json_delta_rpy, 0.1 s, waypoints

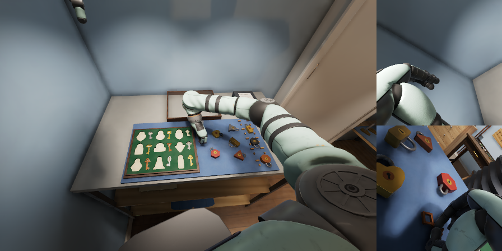R 437 -248 10, 0 0 -100, -100 -5 0, 0, tips 15 31 90, 16 43 90, 6 37 57. L 479 27 515, 13 15 -98, -98 -10 -15, 81, tips 13 10 103, 18 -89 104, 3 -90 105. Base. Head -22 45. Camera 110 -32 564, 60 -27 -76, -38 -93 3

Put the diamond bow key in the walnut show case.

{"right": {"position": {"x": 0.7, "y": 0.0, "z": 0.5}, "grip": 0.05, "thumb": {"thumb_x": 0.1, "thumb_y": -4.4, "thumb_z": 0.6}, "index": {"index_x": -1.8, "index_y": 9.1, "index_z": 2.0}, "middle": {"middle_x": 0.0, "middle_y": -0.5, "middle_z": 2.0}}, "left": {"position": {"x": 0.1, "y": -0.8, "z": 0.1}, "rotation": {"roll": -0.1, "pitch": 0.0, "yaw": 0.0}}, "head": {"pan": 0.3, "tilt": 0.0}}
